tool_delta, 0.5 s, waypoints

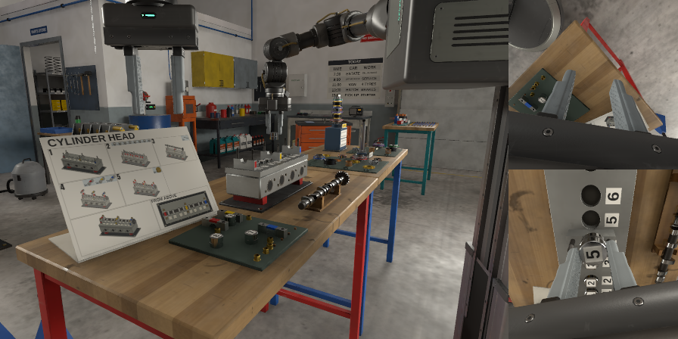R 74 118 1225, 0 100 -1, 95 0 -31, 31. L -129 8 454, 0 100 0, -100 0 -8, 42. Base. Camera 343, 0 21 98, 100 0 0

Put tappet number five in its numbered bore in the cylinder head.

R514498565500501514469 L500501500500500500500 B500500500
